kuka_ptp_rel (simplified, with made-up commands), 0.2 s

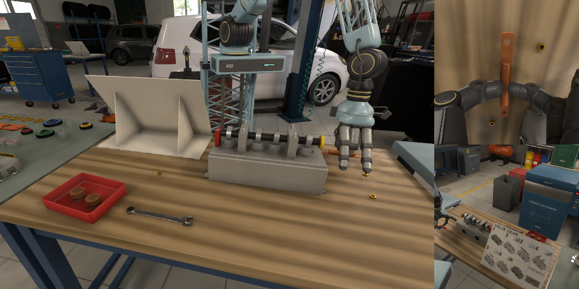R joints -19 48 1 104 -13 25 54, 698 211 40, 9 -5 -100, 91 -39 10, 5, tips 0 -17 158, 30 115 165, 0 12 160, -30 112 167. Torso joints 579. Base. Camera 1221 -312 394, -87 16 -47, 18 98 0

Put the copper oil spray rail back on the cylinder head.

PTP_REL {A1 0.12, A2 -0.90, A3 0.13, A4 0.24, A5 0.12, A6 0.63, A7 -0.19}
GRIP(0.0)
SET_index({index_x 0.0, index_y -0.9, index_z 0.3})
SET_middle({middle_x 0.0, middle_y -1.0, middle_z -0.4})
SET_ring({ring_x 0.0, ring_y -2.6, ring_z 1.0})
